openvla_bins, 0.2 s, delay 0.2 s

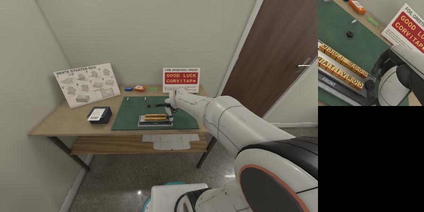R 68 75 763, 0 76 64, -3 -64 76, 28, tips 15 31 155, 23 99 157, 9 62 105, -14 57 94, -31 55 85. Base. Head -3 40. Camera 590, 0 -77 -64

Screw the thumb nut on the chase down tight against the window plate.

133 128 128 127 112 114 44 127 127 129 128 128 128 128 128 128 128 128 128 128 128 128 128 128 128 128 128
